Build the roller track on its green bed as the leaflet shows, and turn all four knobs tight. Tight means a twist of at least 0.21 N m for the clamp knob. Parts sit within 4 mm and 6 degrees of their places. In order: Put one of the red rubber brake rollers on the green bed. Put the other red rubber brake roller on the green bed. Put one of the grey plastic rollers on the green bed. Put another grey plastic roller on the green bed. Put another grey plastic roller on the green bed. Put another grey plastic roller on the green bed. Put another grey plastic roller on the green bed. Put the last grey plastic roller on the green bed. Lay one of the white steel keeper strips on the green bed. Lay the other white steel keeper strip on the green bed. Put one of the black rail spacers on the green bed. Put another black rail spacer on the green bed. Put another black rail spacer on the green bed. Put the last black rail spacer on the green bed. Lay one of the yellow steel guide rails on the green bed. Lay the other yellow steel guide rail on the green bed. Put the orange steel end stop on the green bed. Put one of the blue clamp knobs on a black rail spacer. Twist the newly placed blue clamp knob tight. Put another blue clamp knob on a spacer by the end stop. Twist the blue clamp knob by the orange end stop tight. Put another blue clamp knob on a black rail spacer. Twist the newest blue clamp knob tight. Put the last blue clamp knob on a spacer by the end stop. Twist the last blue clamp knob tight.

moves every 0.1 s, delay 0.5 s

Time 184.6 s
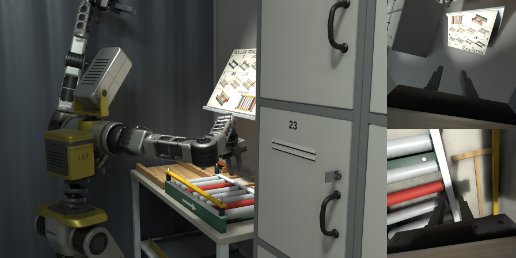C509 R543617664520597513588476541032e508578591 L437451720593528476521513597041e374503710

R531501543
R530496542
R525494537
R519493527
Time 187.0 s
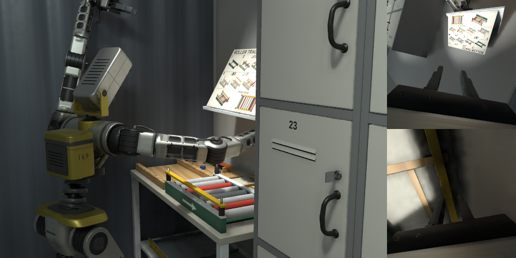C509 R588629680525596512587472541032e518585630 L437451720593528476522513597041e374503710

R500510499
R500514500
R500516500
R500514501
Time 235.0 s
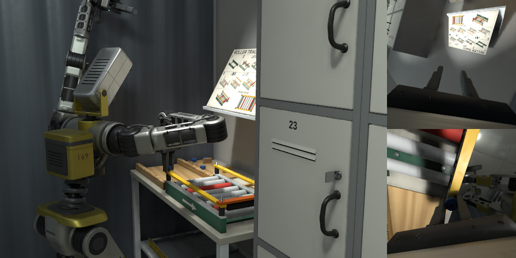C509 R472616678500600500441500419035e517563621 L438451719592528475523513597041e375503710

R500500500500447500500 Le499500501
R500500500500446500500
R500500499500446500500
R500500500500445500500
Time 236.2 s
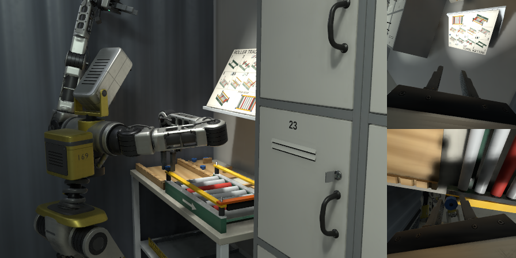C509 R472615678500600500581500441038e517566622 L438451719592528475523513597041e374503710

R501500500500445500500
R500500500500446500500
R500500500500446500500
R500500500500445500500e500502500
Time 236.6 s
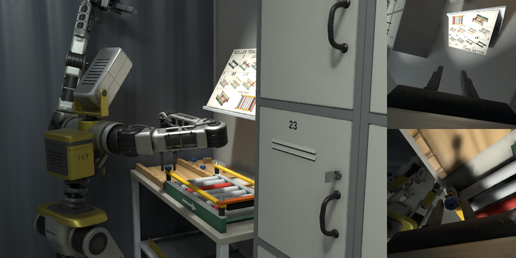C509 R472615678500600500596500530038e518568622 L438451719592528475523513597041e374503711

R500500500500445500500
R500500500500446500500
R500500500500446500500
R500500500500445500500e500502500
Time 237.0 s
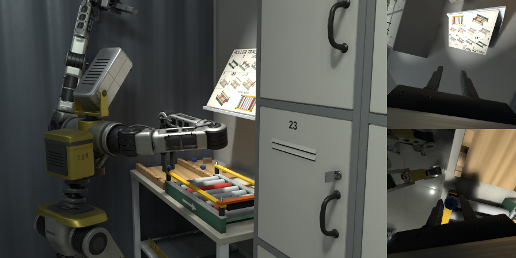C509 R473615678500600500543500590038e518571623 L438451719592528475523513597041e374503710

R500500500500445500500 Le501499496
R500500500500446500500
R500500500500446500500
R500500500500448500500
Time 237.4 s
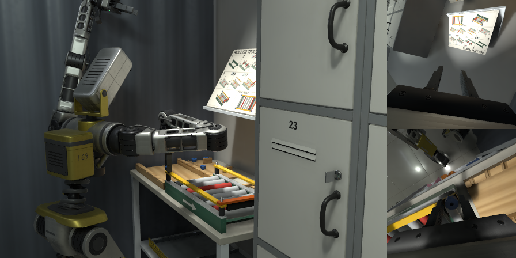C509 R473615678500600500463500593038e518572623 L438451719592528475523513597041e374503711

R500500500500461500500
R500500500500476500500
R500500500500489500500
R500500500500497500500
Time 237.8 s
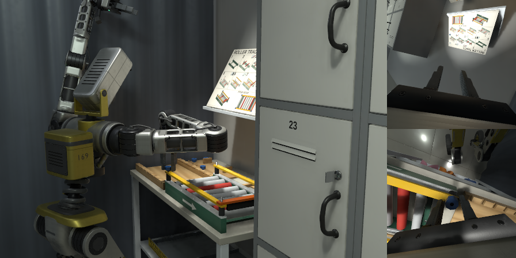C509 R473615678500600500407500536038e518573624 L438451719593528475523513597041e374503710

hold
R500500500500500500481
hold
hold
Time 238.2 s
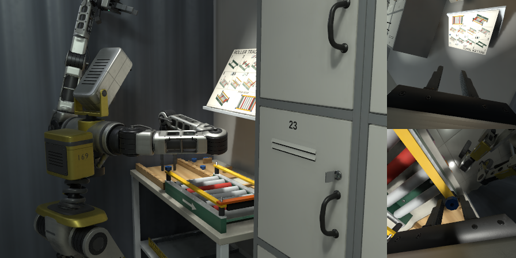C509 R473615678500600500401500485038e518575624 L438451719592528475523513597041e374503710

hold
R501500500500504500500e500496500
R501500500500523500490e499495498
R501500500500544500500
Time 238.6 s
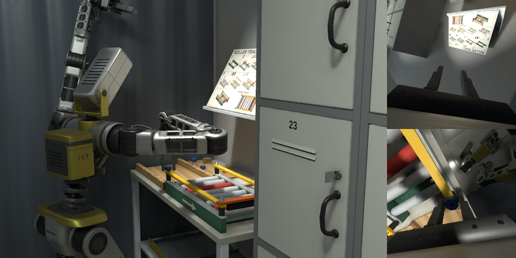C509 R472615678500600500401500484027e518575624 L438451719592528475523513597041e374503710

R501500500500554500500
R501500500500555500500
R501500500499555500500e500494500
R501500500499556500500 Le500500501
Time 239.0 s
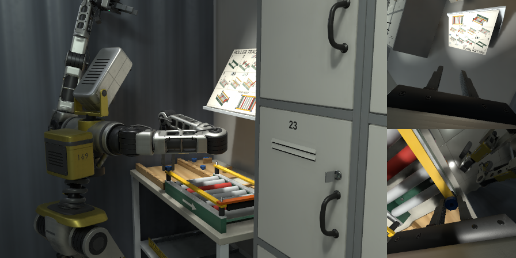C509 R472615678500600500400500498027e518574623 L438451719592528475523513597041e375503710

R501500500500556500500
R501500500500556500500
R501500500500556500500
R501500500500555500500e499494499
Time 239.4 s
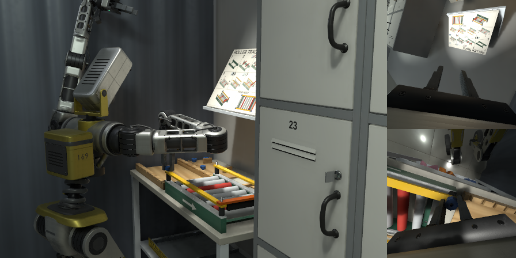C509 R472615678500600500429500571027e518572623 L438451720593528475523513597041e375503710

R501500500500555500500
R501500499499556500500
R501500499500556500500
R501500499500555500500e499494498
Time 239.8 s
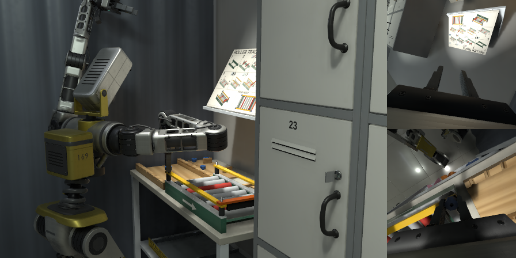C509 R472615678500600500505500600027e518571623 L438451719592528475523513597041e374503710

R501500499500555500500
R501500499500556500500
R501500499500556500500
R501499499500555500500e499494498
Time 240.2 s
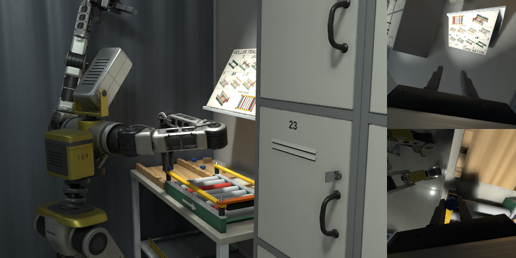C509 R472615679500600500577500564027e518569623 L438451720592528475523513597041e374503711

R501499499500555500500
R500499499500556500500
R500499499500556500500
R500499499500555500500
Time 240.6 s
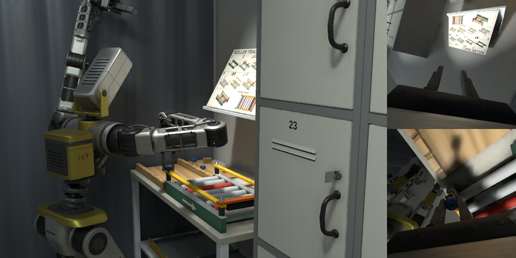C509 R472615679500600500599500487027e517568623 L438451719592528475523513597041e374503711

R500499499500554500500e500494497
R500499499500555500500
R500499499500555500500
R500499500500552500500
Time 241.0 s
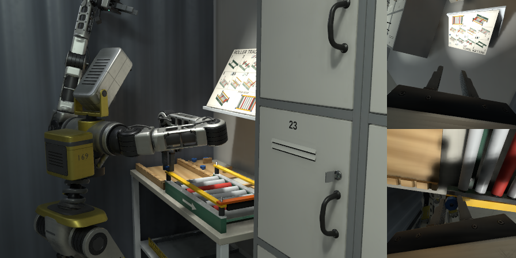C509 R472616678500600500557500418027e517566622 L438451719592528475523513597041e374503711

R500499500500539500500e500496498
R500499500500524500500
R500499500500511500500
hold
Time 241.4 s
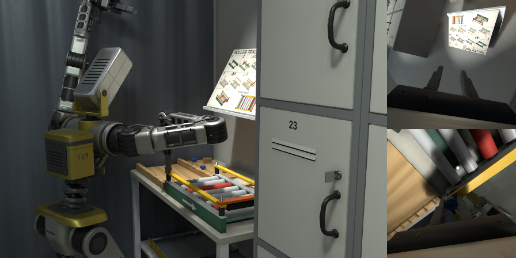C509 R472616678500600500478500402027e517564622 L438451719593528475523513597041e375503710

hold
hold
hold
hold
